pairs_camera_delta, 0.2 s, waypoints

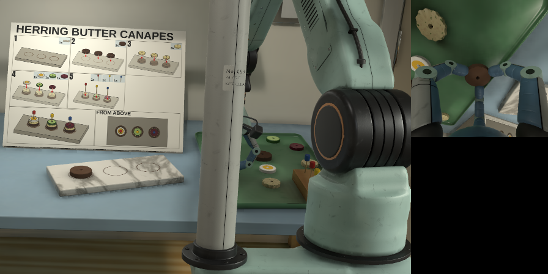R 43 70 1498, -7 94 34, -99 -3 -13, 38, tips 0 -29 133, 22 13 133, -23 13 133. Base. Camera 604, 7 -94 -34

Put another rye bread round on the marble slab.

position x=-36 y=-14 z=-8 grip=-15 thumb thumb_x=+0 thumb_y=+4 thumb_z=-2 index index_x=-6 index_y=-3 index_z=-2 middle middle_x=+6 middle_y=-3 middle_z=-2
